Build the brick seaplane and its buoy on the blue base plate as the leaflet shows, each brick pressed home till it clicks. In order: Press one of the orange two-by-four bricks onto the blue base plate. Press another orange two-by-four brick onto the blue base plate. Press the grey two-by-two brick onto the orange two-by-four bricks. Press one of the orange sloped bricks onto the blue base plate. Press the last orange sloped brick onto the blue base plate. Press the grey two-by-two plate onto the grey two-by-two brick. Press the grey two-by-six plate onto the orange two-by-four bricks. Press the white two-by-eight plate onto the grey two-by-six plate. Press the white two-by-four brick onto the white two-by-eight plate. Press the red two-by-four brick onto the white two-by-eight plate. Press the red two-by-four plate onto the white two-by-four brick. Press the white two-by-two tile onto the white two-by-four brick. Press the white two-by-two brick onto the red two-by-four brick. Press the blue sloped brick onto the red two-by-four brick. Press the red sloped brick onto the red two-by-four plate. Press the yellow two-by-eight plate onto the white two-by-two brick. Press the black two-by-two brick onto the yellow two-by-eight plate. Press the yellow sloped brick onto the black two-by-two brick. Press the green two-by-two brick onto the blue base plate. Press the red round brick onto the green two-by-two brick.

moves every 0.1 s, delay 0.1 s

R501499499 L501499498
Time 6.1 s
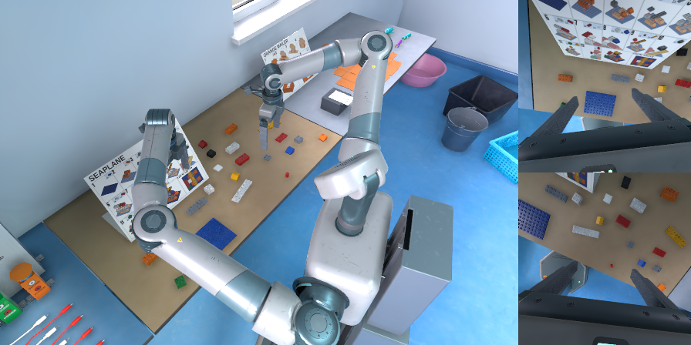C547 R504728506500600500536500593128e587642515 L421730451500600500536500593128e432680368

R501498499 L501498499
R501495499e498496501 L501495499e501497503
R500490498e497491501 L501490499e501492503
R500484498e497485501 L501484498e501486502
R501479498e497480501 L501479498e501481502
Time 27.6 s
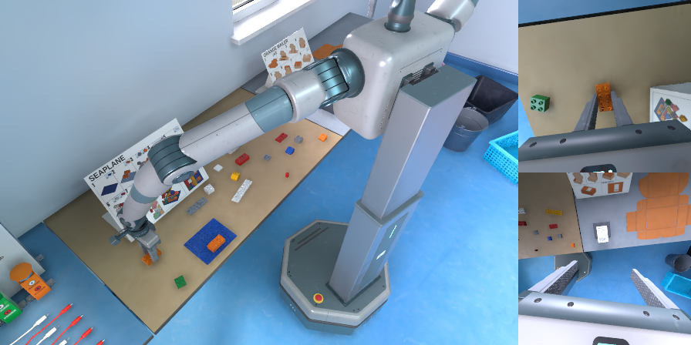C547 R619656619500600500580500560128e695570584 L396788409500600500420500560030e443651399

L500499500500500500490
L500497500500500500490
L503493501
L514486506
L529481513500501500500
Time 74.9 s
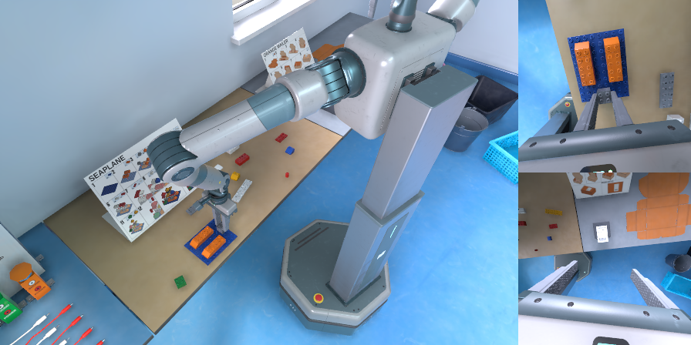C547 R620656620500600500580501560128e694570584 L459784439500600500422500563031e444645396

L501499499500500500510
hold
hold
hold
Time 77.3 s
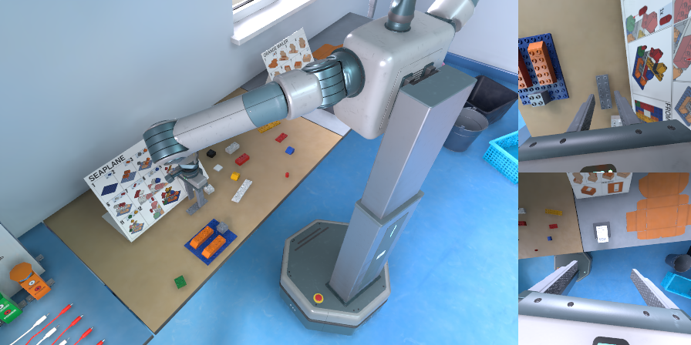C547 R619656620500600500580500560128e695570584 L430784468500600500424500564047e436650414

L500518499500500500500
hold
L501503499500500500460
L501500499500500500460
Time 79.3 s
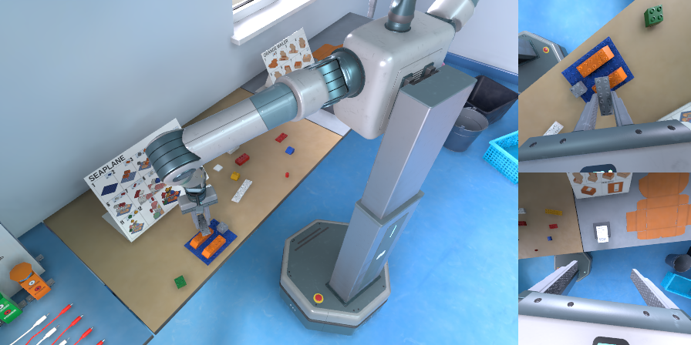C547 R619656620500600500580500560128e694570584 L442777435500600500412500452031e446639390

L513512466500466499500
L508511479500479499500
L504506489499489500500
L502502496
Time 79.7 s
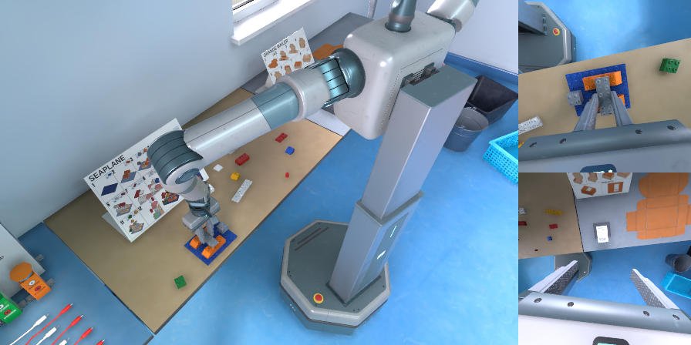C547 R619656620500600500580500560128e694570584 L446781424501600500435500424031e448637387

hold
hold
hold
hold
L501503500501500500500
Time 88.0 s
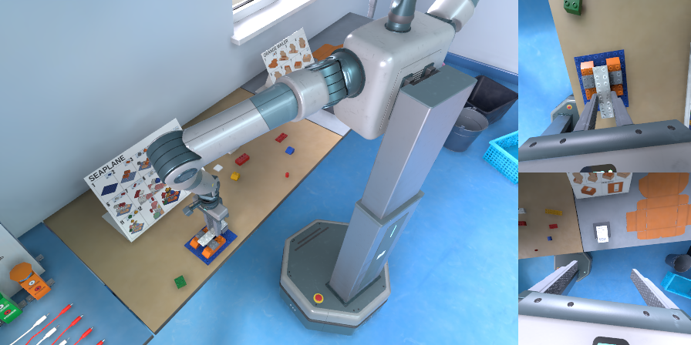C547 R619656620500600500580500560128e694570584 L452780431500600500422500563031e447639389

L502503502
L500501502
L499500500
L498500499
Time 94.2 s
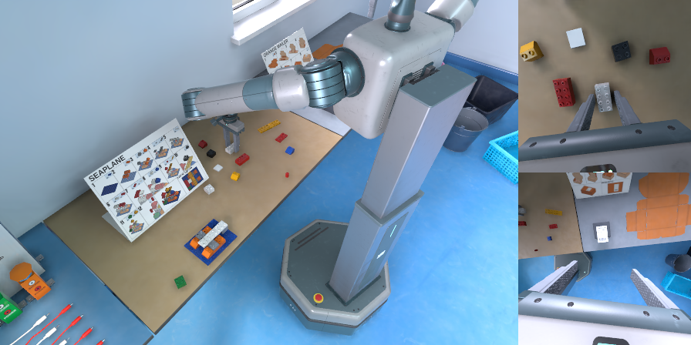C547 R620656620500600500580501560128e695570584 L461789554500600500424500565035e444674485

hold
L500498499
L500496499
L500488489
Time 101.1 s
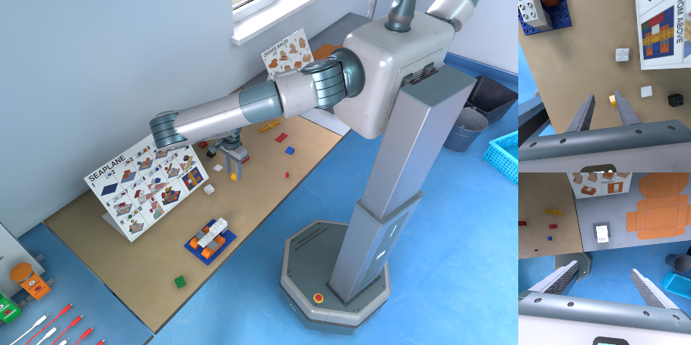C547 R619656620500600500580500560128e695570584 L467774500500600500424500565047e433660438

L517513580
L515515568
L512515552501501501500
L508512531
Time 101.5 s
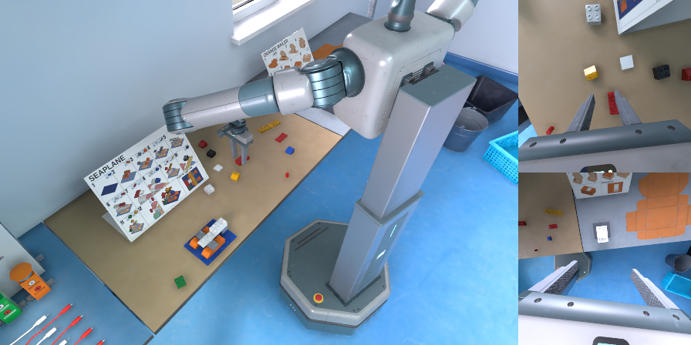C547 R619656620500600500580500560128e695570584 L472779526500600500426500567047e436668463

L504506515
hold
L500500501
hold
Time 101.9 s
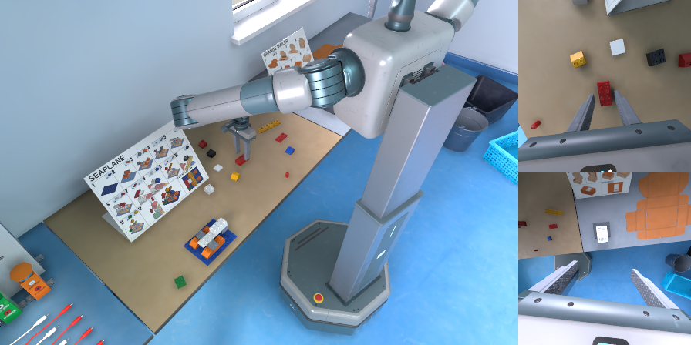C547 R620656620500600500580501560128e695570584 L474782534499600500426500567047e439671470

L500500499500500500500
L500505499
L500516499500501499500
L499521499
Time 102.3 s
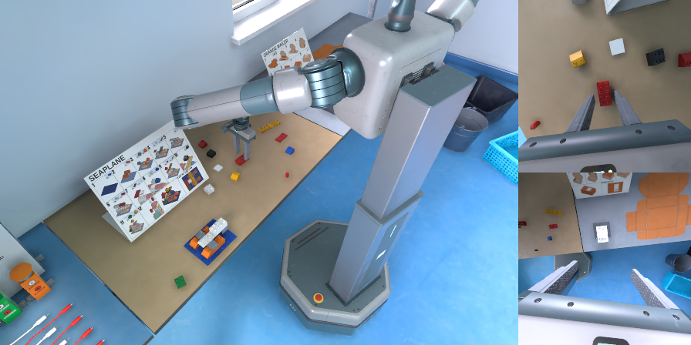C547 R620656620500600500580501560128e695570584 L474782534499600500426500567047e439671471

L499519499
L499512499500500500500
hold
L500502499500500500460
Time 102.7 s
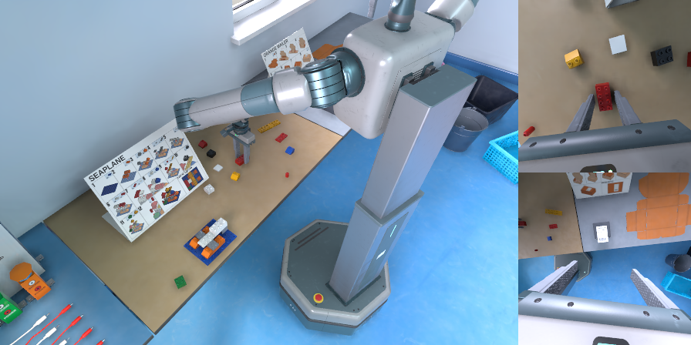C547 R620656620500600500580500560128e695570584 L474788534500600500427500568047e440674471

L500500499500500500460
L500499499500500500461
hold
L500498499
L501496499e499496503
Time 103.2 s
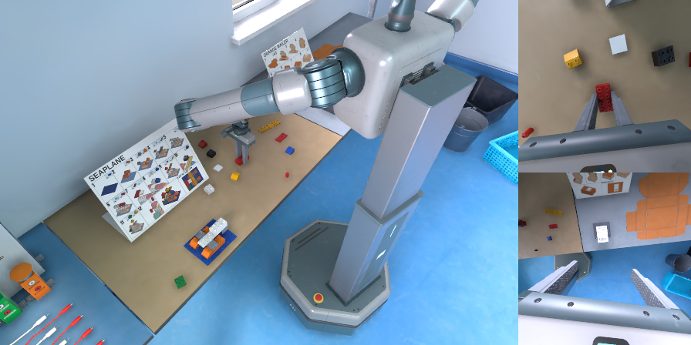C547 R620656620500600500580500560128e695570584 L474789534500600500426500568030e441675472

L498487491
L494474476
L488466456500499500500
L483465438
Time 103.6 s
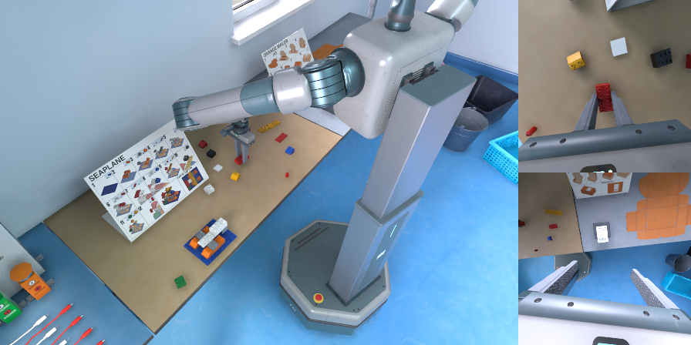C547 R620656620500600499580501560128e695570584 L473786532500600500427500568030e439672469

L480470426500498499500
L478476419e488470422
L478481416e493468421
L478484416499498500500
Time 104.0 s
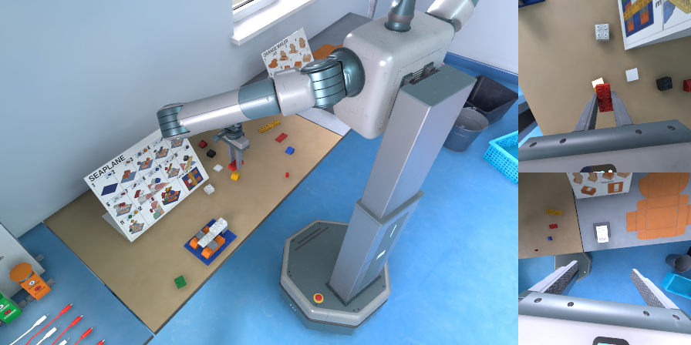C547 R620656620500600499580501560128e695570584 L467775511500600500426500567030e433663447

L478487415
L478489415
L478490415500499500500
L478492415500498500500
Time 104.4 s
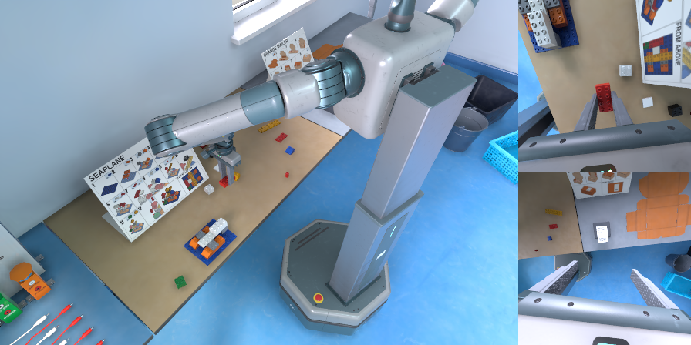C547 R619656620500600499580501560128e695570584 L460771484500600500425500566030e435653421

L478493415
L477495414
L477497414499498500500
L477500414
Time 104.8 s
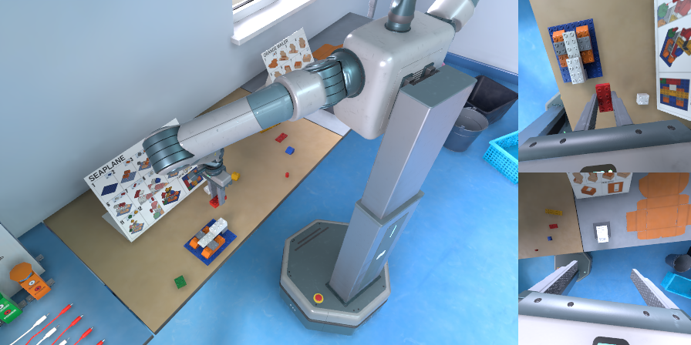C547 R619656619500600500580500560128e695570584 L453769456501600500423500564030e443642397

L479504420500498500500
L481510430
L486516448500499501500
L492520469
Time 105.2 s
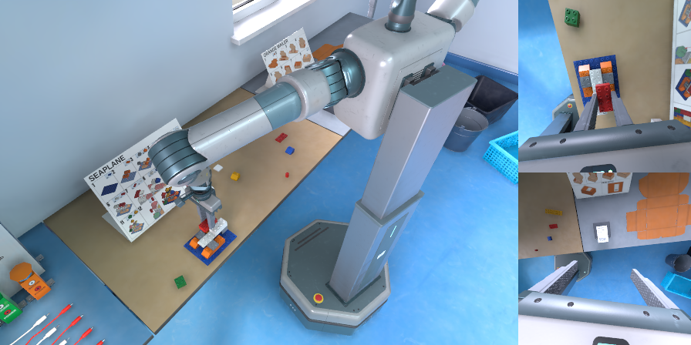C547 R619656620500600500580500560128e694570584 L446770430501600500422501563030e451633383

L497519486
L499512495
hold
L501501499
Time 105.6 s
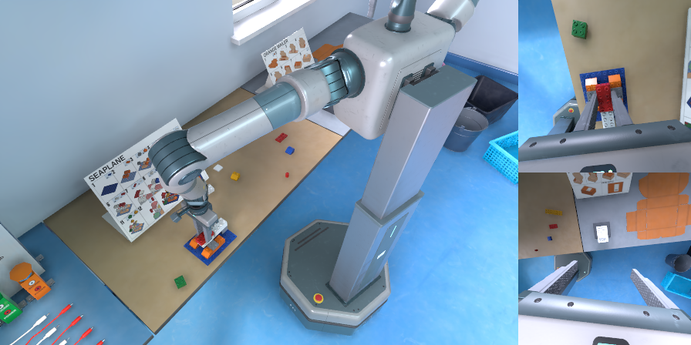C547 R619656620500600500580500560128e694570584 L444776423500600500422500563030e451634384

hold
hold
L503501501
L504503503
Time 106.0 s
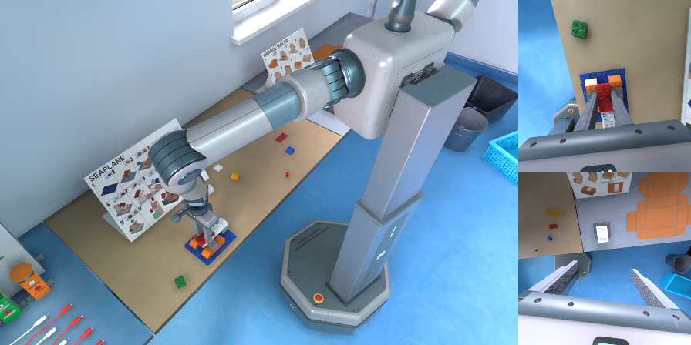C547 R619656620500600500580500560128e694570584 L444777422500600500422500563030e450634384

L504504504
L503504503
L501502502
L500501501
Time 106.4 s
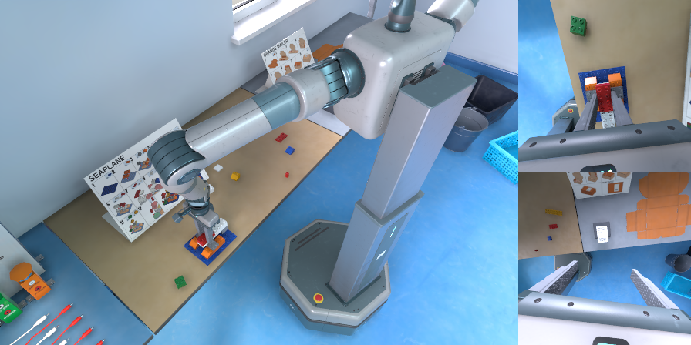C547 R619656620500600500580500560128e694570584 L445778423500600500422500563030e450635385

L501500501
L502500500
L503500499
L503500498
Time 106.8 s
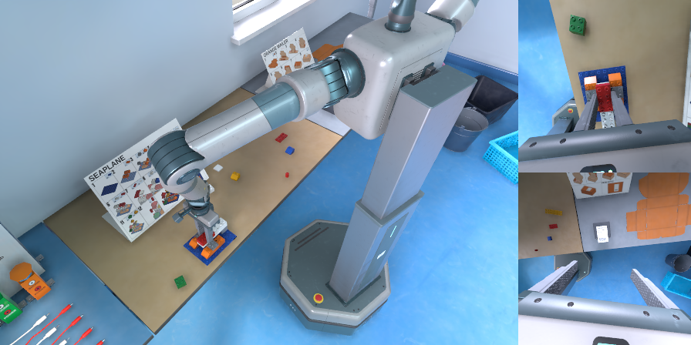C547 R619656620500600500580500560128e694570584 L445779424500600500422500563030e449636385

L502500499
L501501500
L500507500
L500513500
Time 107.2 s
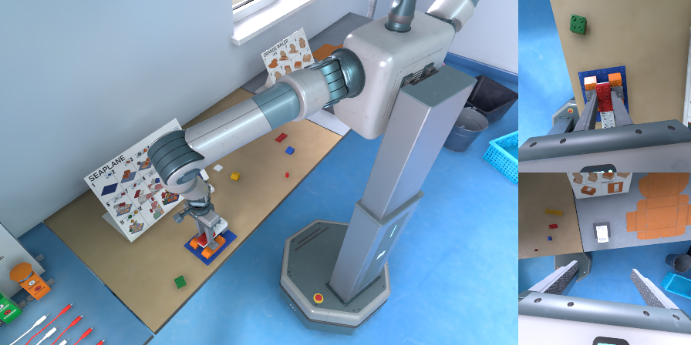C547 R619656620500600500580500560128e694570584 L446779424500600500422500562030e449635385

L500514500
hold
hold
hold
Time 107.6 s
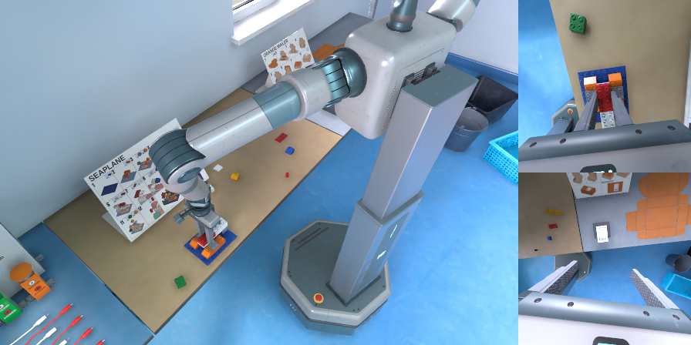C547 R620656620500600499580501560128e694570584 L446779424500600500422500562030e449636386

hold
L500505499
L501500499
L501499499
L501499500501500499511
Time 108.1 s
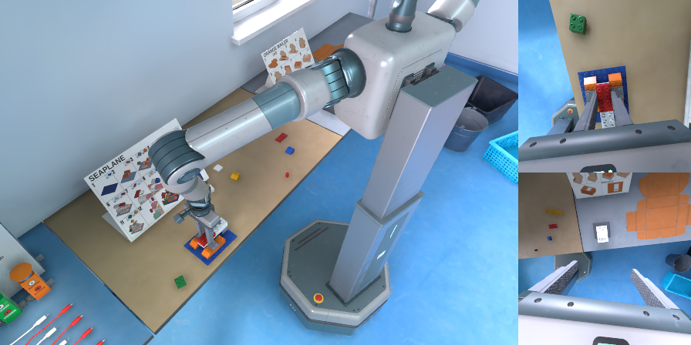C547 R620656620500600499580501560128e694570584 L446779424500600500422500562030e449636386

hold
hold
L501499500500500500500
L501497499
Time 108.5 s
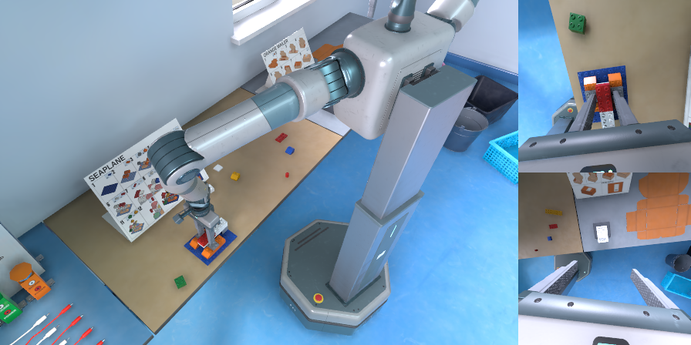C547 R619656620500600500580500560128e694570584 L446779424501600500422500563041e449636386

L501487499
L502476502500501501500
L509474517500505501500
L519479535500510501500
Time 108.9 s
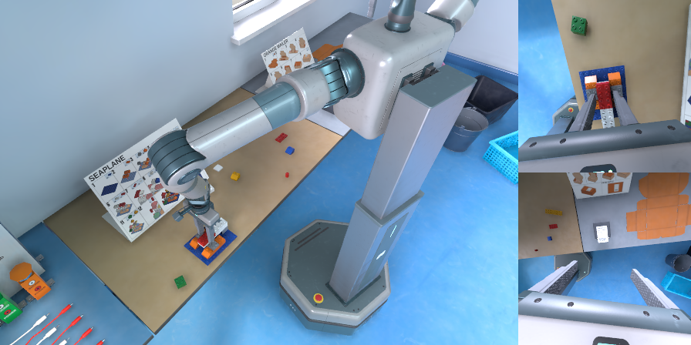C547 R619656620500600500580500560128e694570584 L446775424500600500422500563041e450634384

L528487554500516500500
L534493566500520500538
L537497572500522500500e475529541
L539499574500522500500e473533552
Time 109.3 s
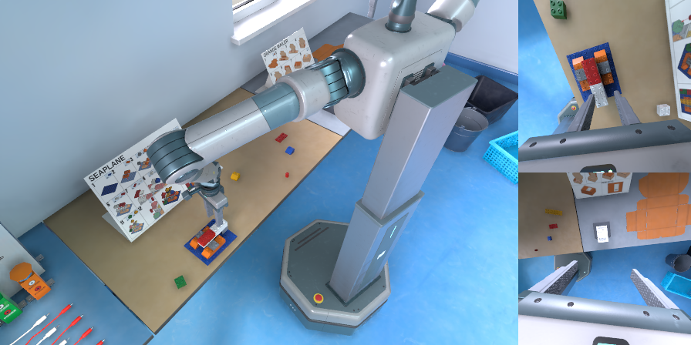C547 R619656620500600500580500560128e694570584 L454771441500600500434500576062e448636387

L539499575500522500500e472534562
L540500575500523500500e473534569
L540501575500523500500e477536576
L540502575501523500500e481534580
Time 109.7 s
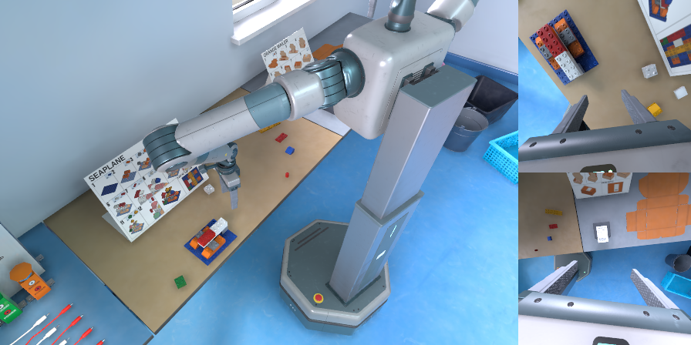C547 R619656620500600500580500560128e694570584 L466771466500600500455500589079e439647405

L540502576501523500500
L540503576501523500500
L540503576500522500500
L541503575500522500500e503524594
